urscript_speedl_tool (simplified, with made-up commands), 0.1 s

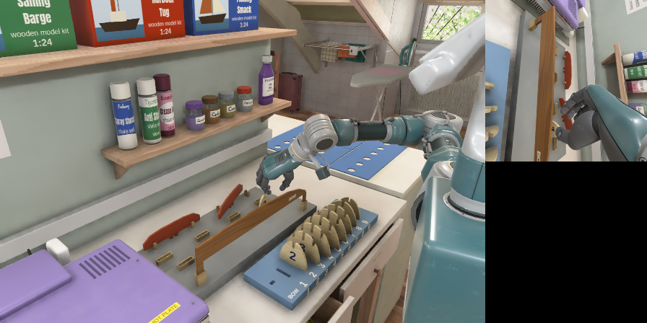R 92 499 890, 2 89 46, -99 8 -13, 24, tips 15 27 124, 21 66 125, 4 66 126, -13 67 121, -28 69 109. Base. Camera 686, 0 42 91, 100 0 0

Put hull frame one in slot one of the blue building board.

speedl(in_tool([-0.081, 0.030, 0.045, 0.38, 0.01, 0.60]), a=5)
rq_move(191)
set_thumb([0.000, 0.000, 0.000])
set_index([0.000, 0.000, 0.000])
set_middle([0.000, 0.000, 0.000])
set_ring([0.000, 0.000, 0.000])
set_little([0.000, 0.000, 0.000])
set_base([0.000, 0.000, 0.00])
